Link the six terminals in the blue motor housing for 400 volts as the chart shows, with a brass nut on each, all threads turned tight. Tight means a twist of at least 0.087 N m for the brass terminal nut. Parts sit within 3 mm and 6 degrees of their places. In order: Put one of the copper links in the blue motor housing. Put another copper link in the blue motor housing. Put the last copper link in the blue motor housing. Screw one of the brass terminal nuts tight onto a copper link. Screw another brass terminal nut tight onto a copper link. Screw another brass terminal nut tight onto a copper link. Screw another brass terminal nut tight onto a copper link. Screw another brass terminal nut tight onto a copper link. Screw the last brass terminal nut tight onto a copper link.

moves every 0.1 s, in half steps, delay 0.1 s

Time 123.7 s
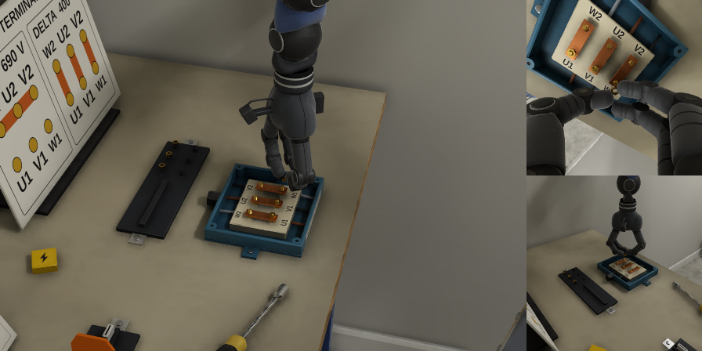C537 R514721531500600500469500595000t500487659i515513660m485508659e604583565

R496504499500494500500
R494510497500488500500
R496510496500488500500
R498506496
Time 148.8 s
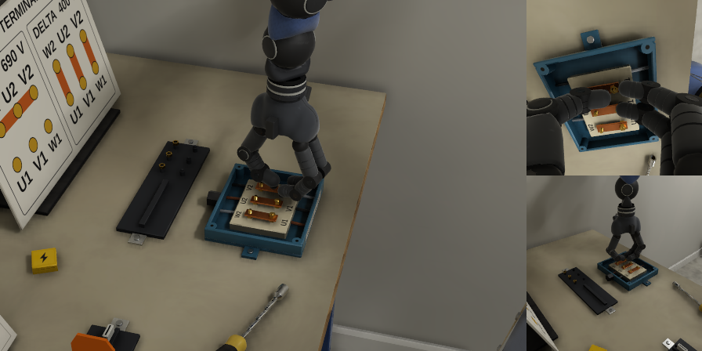C537 R511724529498600496591500458007t500484659i515515660m485514660e603588566

R507498498500400500500e488482492
R506496500500402500500
R506496500500400500500e484478488
R506498500499398499500
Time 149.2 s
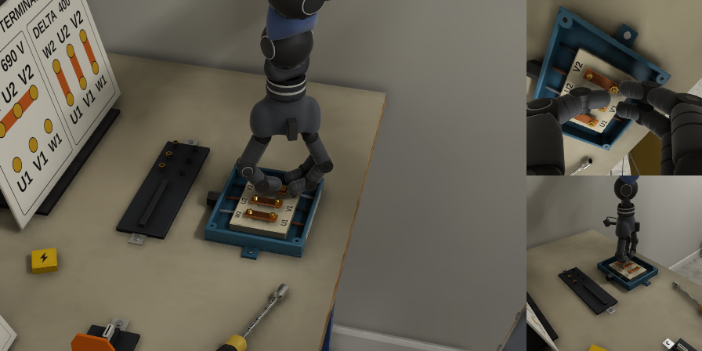C537 R512724529501600496596500529007t500484659i515515660m485514660e600583564

R504500501499396499500e483478486
R504500501500398500500
R504502501500408500500e496506502
R503502503500422500500e512544522
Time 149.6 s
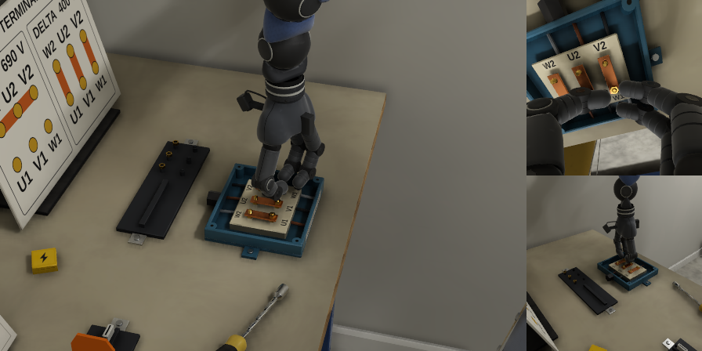C537 R513724530504600498552500586007t500484659i515515660m485514660e596578561

R501502501500450500500e516552526
R500500500500480500500
R500498497500496500500
hold
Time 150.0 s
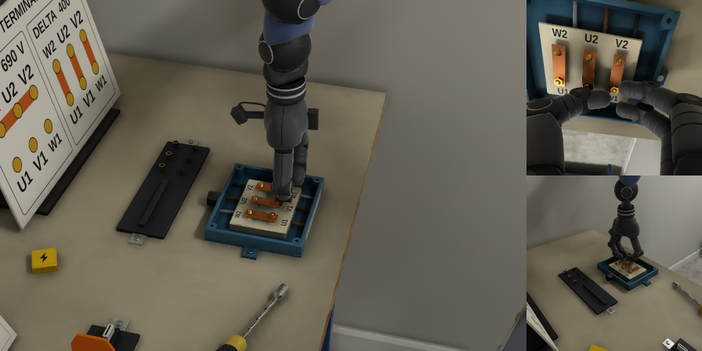C537 R514725531504600499516500599007t500484659i515515660m485514660e598585564

R500496497t500502499i500498500m500499500
R500496497500502500500t500506499i500495500m500495500e503512506
R500498497500504500500i500495500e509520511
R500498497500506500500t500504500i500495500m500495500e507528512
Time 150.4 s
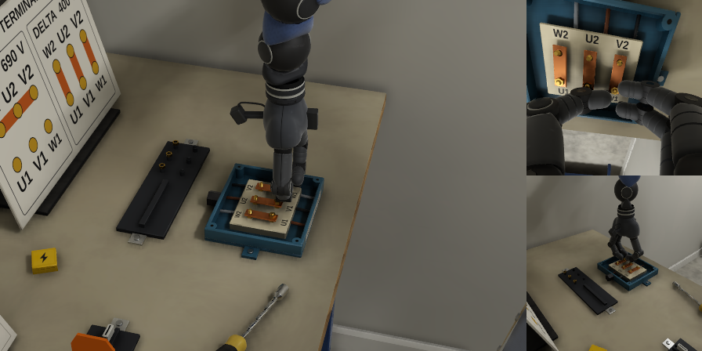C537 R513725530504600499516500599004t500486658i515513660m485512660e598585564

R500498497500508500500t500500499i500498499m500500499e506530511
R498498496500526500500t500506495i500494495m500497497e509528511
R497500494500552500500t500512491i500489493m500493495
R498498493503574500500t500515490i500487492m500490495
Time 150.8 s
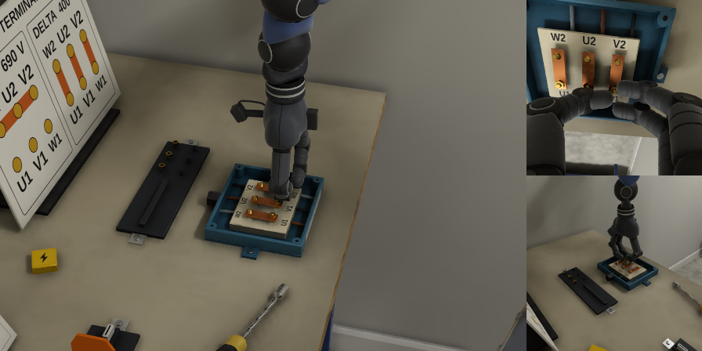C537 R513725530504600499525500597001t500487659i515512661m485509659e600590566

R497498494503590500500t500514491m500493496
R497498494500598500500t500515491i500485492m500495498e513524509
R496498496500600500500t500515490i500484491
R496498496500600500500
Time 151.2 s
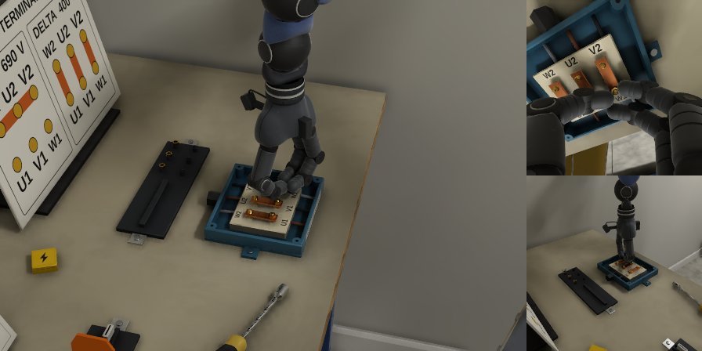C537 R513725529503600497576500565000t500488659i515513661m485502655e602594568

R496498496500600500500t500515490i500483491m500496498e517526511
R497498497500600500500
R497498497500600500500
R496498499500596500500e507516504
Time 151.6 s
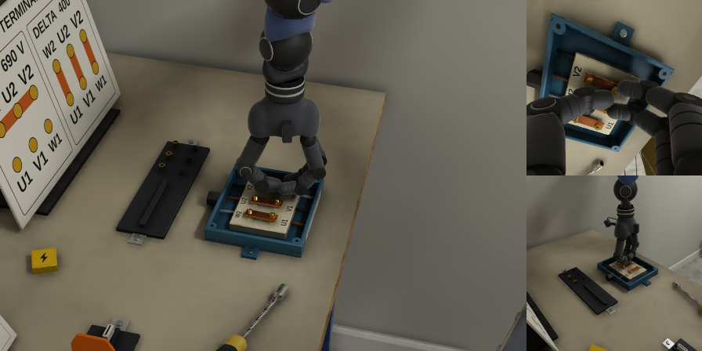C537 R511725529500600495600500499000t500489659i515513661m485501656e605599570

R496500499500594500500e503498500
R496500499503594500500
R497500500503598500500
R497500500500598500500e510520507
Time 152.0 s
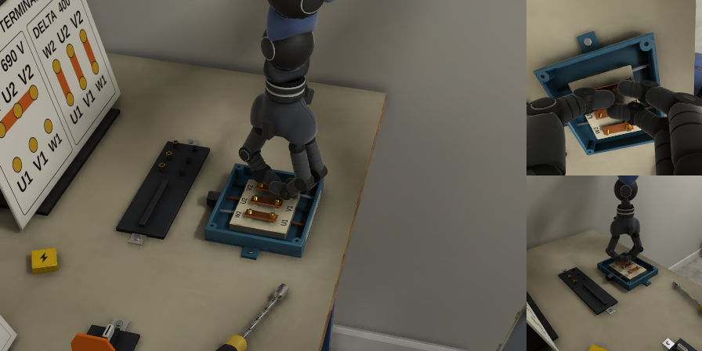C537 R510725530497600497577500436000t500489659i515513662m485501656e606600570

R500500500500600500500
R500500500500600500500e504516504
R500500500500600500500
R500498500501600501500
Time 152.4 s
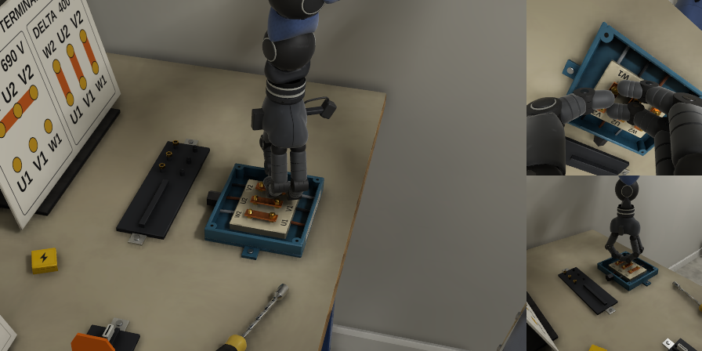C537 R510725531496600499515500401000t500489659i515513662m485501656e606603571

R500500500501602501500e497516503
R501500499500600500500
R501500499500600500500
R503500500501600499500e493512502
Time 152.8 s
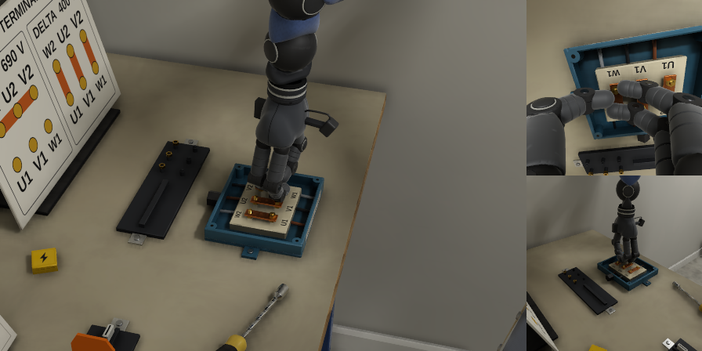C537 R510725532496600502447500415000t500488659i515513662m485501656e607606572

R503500497501602499500
R503498497500600500500e494510500
R503498497501600501500
R504500496503600500500
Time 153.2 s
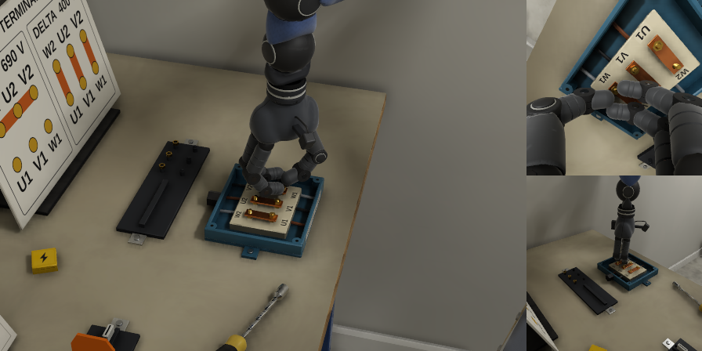C537 R511725533499600504404500471000t500488659i515513662m485501656e606607572

R503500494501600499500e494512503
R501500496500598500500e493502499
R501500496500586500500e493472493
R501500496500568500500e488448486
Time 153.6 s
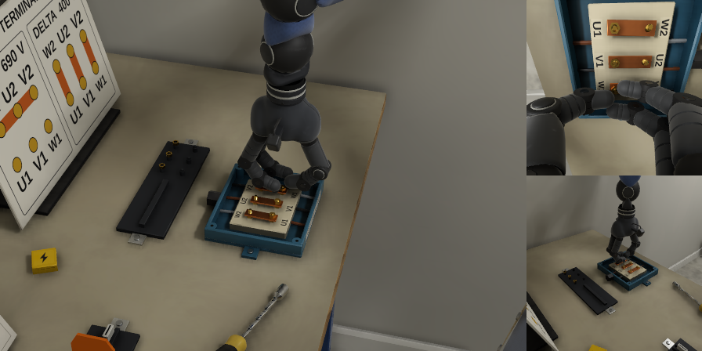C537 R513725533502600504409500541000t500488659i515513662m485501656e604609572

R500500497501538499500
hold
hold
Rt500515490
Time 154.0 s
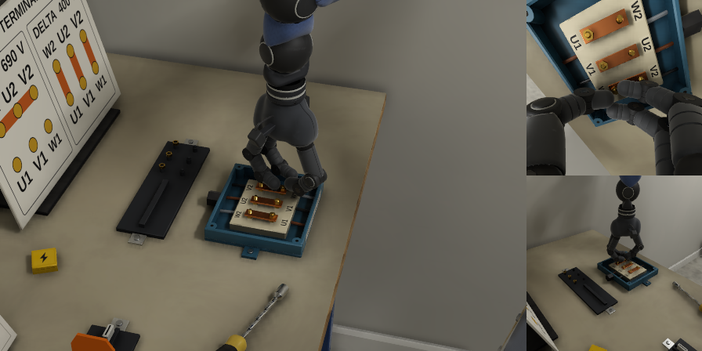C537 R513725532503600503426500567000t500488659i515513662m485501656e603602570

R499498499500500500500t500508496i500492496m500498499
R497496500500494500500t500499500i500499500m500501500
R496492499500462500500t500498500i500502500m500502500e501490499
R494490500500426500500t500497500i500504500m500503500e501482496
R494492500500406500500t500496499i500506500m500504500e503484497
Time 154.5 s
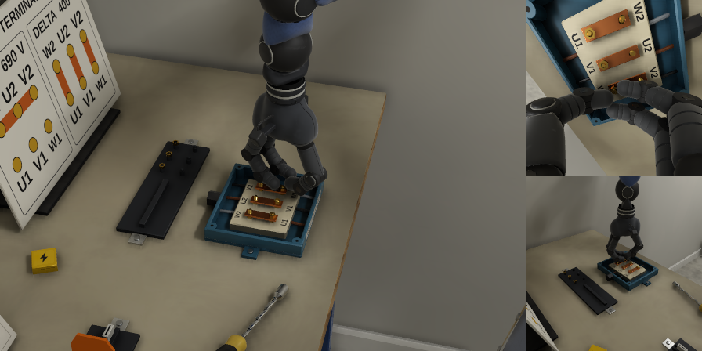C537 R513725532503600503419500559000t500487660i515512662m485502656e603601570

R496494499500402500500i500502500m500507501e504490498
R494496497500402500500t500499499i500499499m500508502
R496498496500400500500m500507503e507492498
R496498496500400500500i500498499m500505503
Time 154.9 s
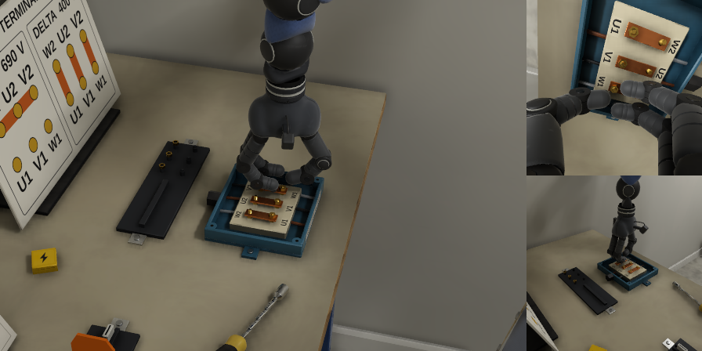C537 R511724533500600505400500494006t500484659i515516661m485508657e603597569

R494496495500400500500m500503502e507490498
R494496495500400500500m500502501e508488500
R496496493499402501500e507490498
R498498493500400500500e504494498
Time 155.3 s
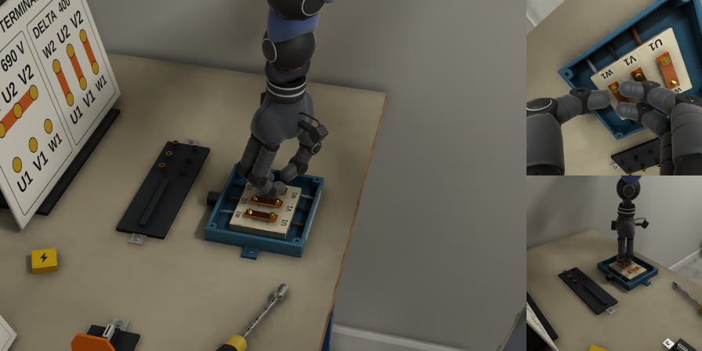C537 R510724532497600503429500429007t500484658i515515661m485513660e603594568

R500498492500400500500
R500498492500400500500e503490497
R500496492500400500500
R500496492500400500500e498486496
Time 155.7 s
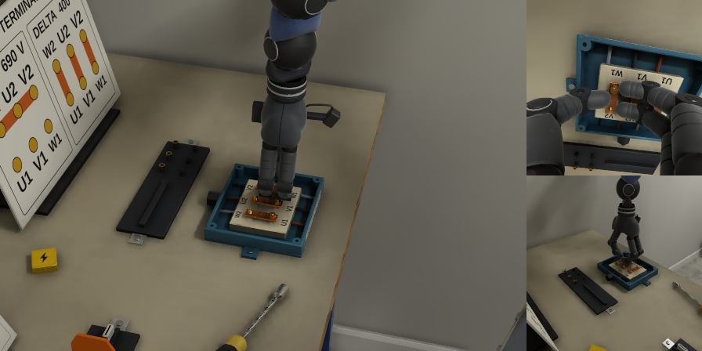C537 R510724531495600500494500400008t500484658i515515661m485514660e604592568

R501498490499400499500
R504498493500400500500e497486494
R505498494500400500500e496484493
R504496493499400501500e494482492
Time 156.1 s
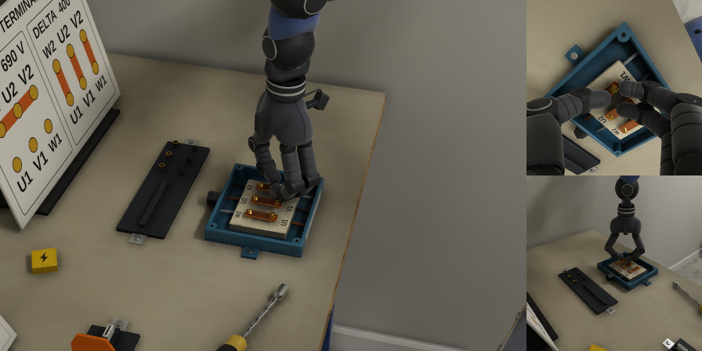C537 R510724530497600498561500421008t500484658i515515661m485514660e603589567

R505496494500400500500e491484492
R506496497500400500500e491482492
R506496497500400500500
R506498497500400500500e486480489
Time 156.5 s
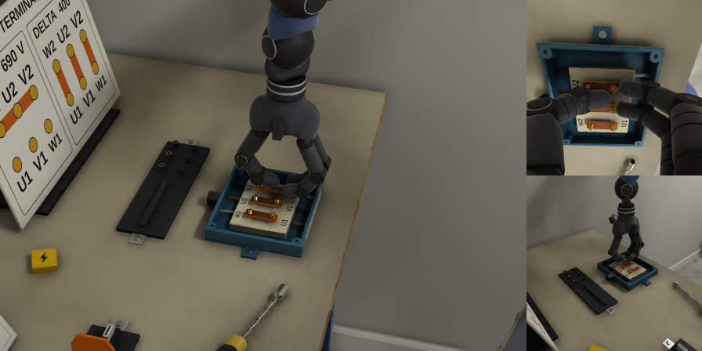C537 R511724529499600496598500481008t500484658i515515661m485514660e601584564

R507498498500400500500
R506496500500398500500e484478488
R507498501500400500500
R504500501500400500500e480478484
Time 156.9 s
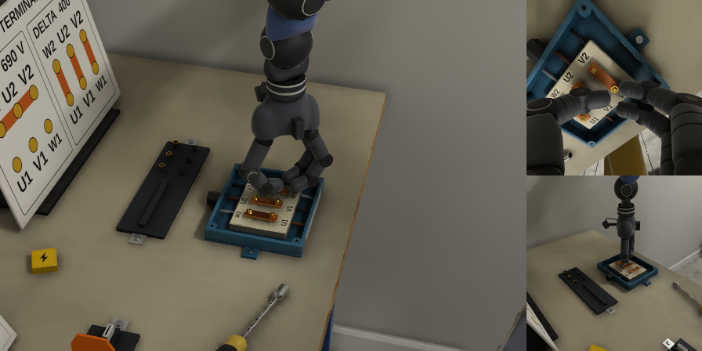C537 R513724529502600496586500551008t500484658i515515661m485514660e598579562

R504502504500402500500
R501500501500410500500e489504498
R503502503500422500500e509542522
R501502501500448500500e515552528
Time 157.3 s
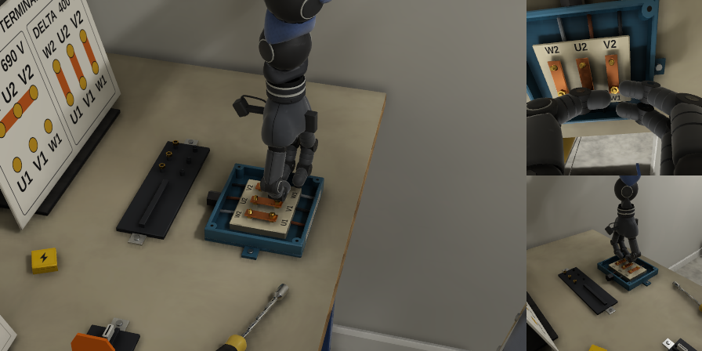C537 R513725530504600499533500594008t500484658i515515661m485514660e595575559

R501502501500476500500
R500498497500494500500
hold
Rt500501500i500499499
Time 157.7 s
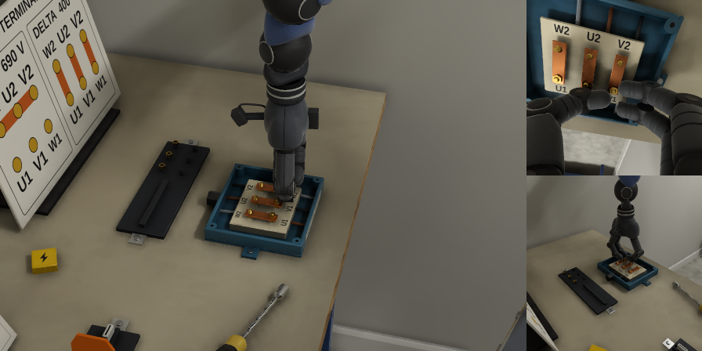C537 R514725531504600499509500600007t500484658i515514660m485514660e597581562

R500498497500502500500t500505500i500495499m500495500e502512504
R500498497500504500500i500495500e505522510
R500498497500506500500t500504500i500495500e506524511
R500498497500508500500t500500499i500499500m500501500
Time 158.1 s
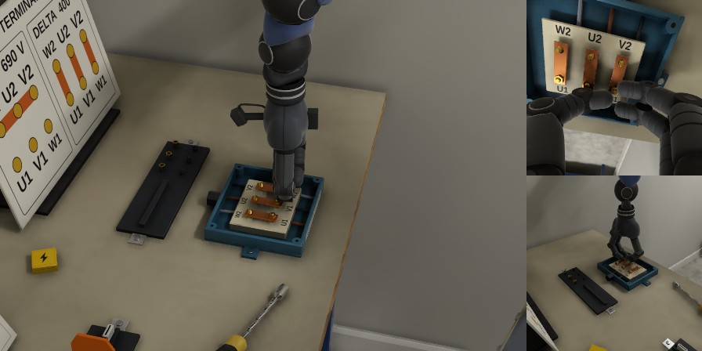C537 R513725531504600499511500599002t500487659i515512660m485511660e598583563

R500498497500522500500t500505496i500495496m500497498
R500498494501542499500t500511492i500490493m500492495
R498496493501564499500t500515490i500487492m500489493
R498496493500584500500t500514491m500492495e510526510
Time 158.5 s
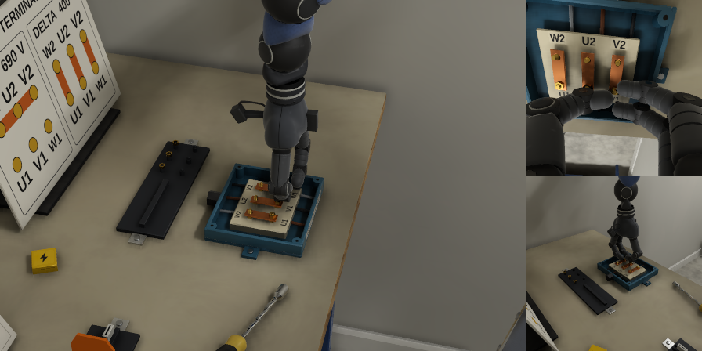C537 R513725530504600499527500596000t500487658i515513661m485507658e598585564

R497496494501598501500t500515491i500485492m500495498
R497498494501602501500m500496499
R496498496500602500500t500515490i500484491e516526512
R496498496500604500500t500515490i500483491m500495498
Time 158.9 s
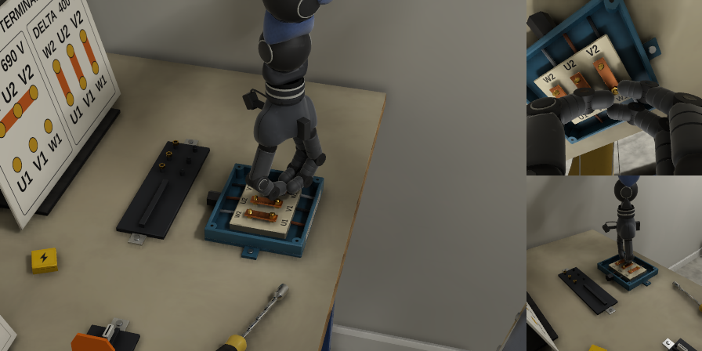C537 R512725529502600497580500560000t500489659i515513661m485502656e601590567

R496498496501602499500
R497498497500602500500e516524509
R496498499500600500500
R496498499500600500500
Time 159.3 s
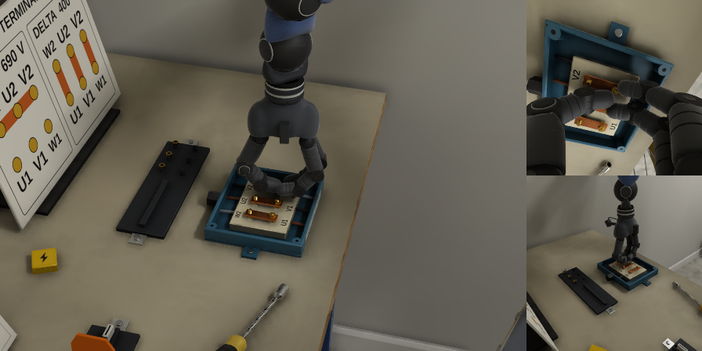C537 R511725529500600496600500491000t500489659i515513662m485501656e604595569

R497498500500598500500t500516489i500482489m500495497
R497498500500596500500e506522505
R497498500501598499500
R499498499503598500500e502516504
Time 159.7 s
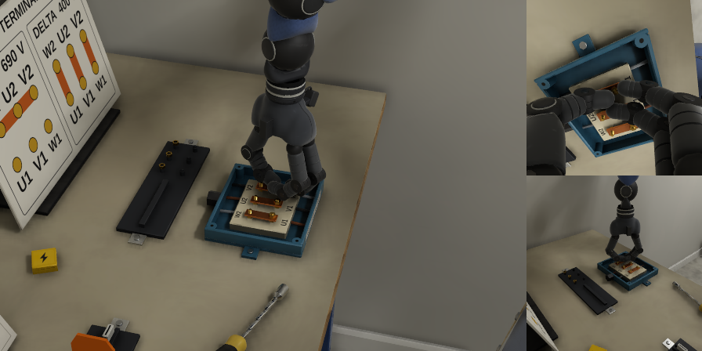C537 R510725530497600497569500428000t500489659i515513662m485501656e606599570

R500498500501596501500
R500498500500598500500e506516505
R500498500500598500500
R500498500500598500500e497514503
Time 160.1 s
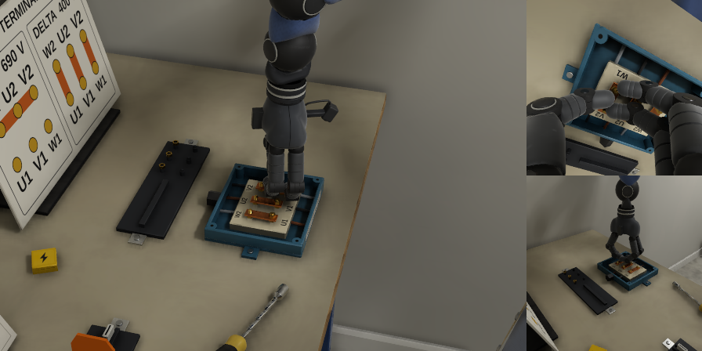C537 R510725531495600500505500400000t500489659i515513662m485500656e606602571

R503498500500598500500
R503498500500596500500
R503500500501598499500e493514502
R503500497503598500500
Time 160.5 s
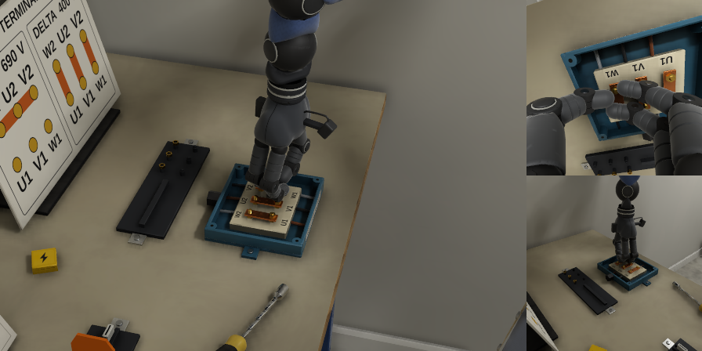C537 R510725532496600502440499420000t500489660i515513662m485500656e607605572

R503500497503600500500e492510500
R504500496501598499500
R503500494500594500500e489502498
R503500494500592500500e490490496
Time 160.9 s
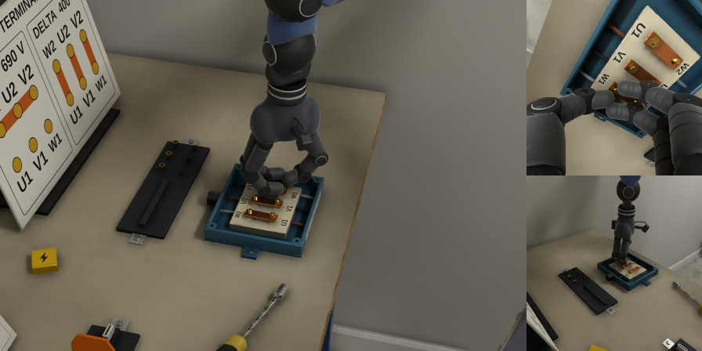C537 R512725533499600504402500479000t500489659i515513662m485500656e605606572

R503500494500582500500e487468491
R500500494501570499500
R500498494501554499500e494490497
R498500496500538500500
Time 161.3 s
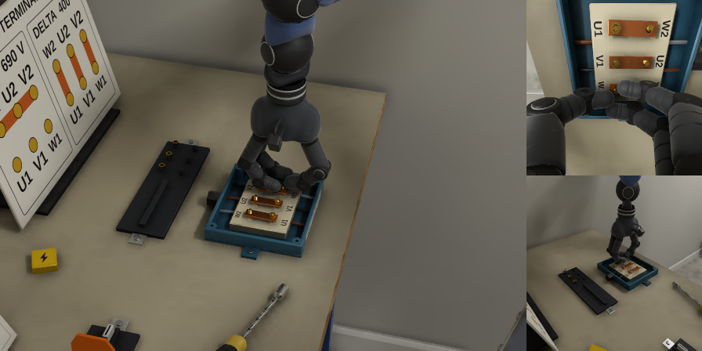C537 R513725533502600504407500537000t500488660i515512662m485500656e603602570

R498500496500522500500
hold
hold
R497498497496500499500t500513492i500487493m500497498
